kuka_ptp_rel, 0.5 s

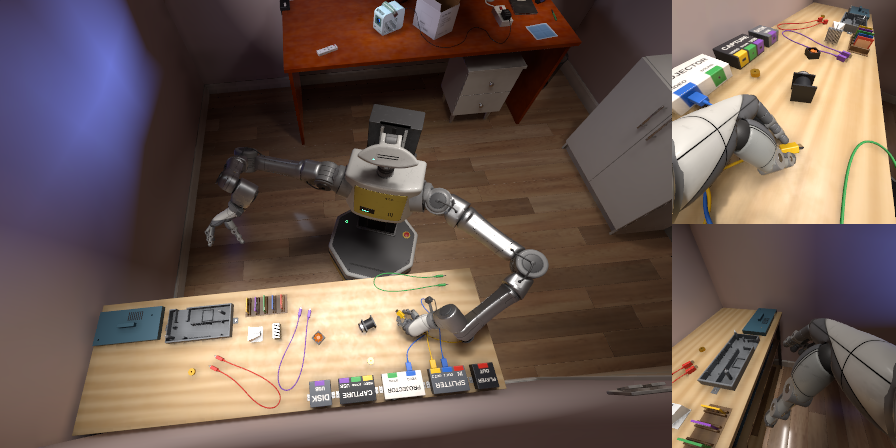R joints -11 86 49 119 -117 98 -82, 465 -540 244, 55 15 -82, 25 -97 0, 104, tips 9 -10 133, 25 112 135, 6 113 135, -11 113 131. L joints 63 79 -76 104 -59 44 -172, 518 195 22, -44 -41 -80, -85 47 23, 7, tips 16 -34 135, 16 -67 136, 7 -47 80, -11 -43 72. Torso joints 456. Base. Camera 806 35 1335, -43 -15 -89, -26 96 -3

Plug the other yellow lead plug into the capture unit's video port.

R: PTP_REL {A1 -0.32, A2 0.12, A3 0.08, A4 -0.10, A5 0.08, A6 -0.26, A7 0.05}
L: PTP_REL {A1 -31.97, A2 -8.12, A3 40.78, A4 2.60, A5 -15.41, A6 6.18, A7 -0.65}
L: SET_thumb({thumb_x -0.6, thumb_y 1.4, thumb_z 0.0})
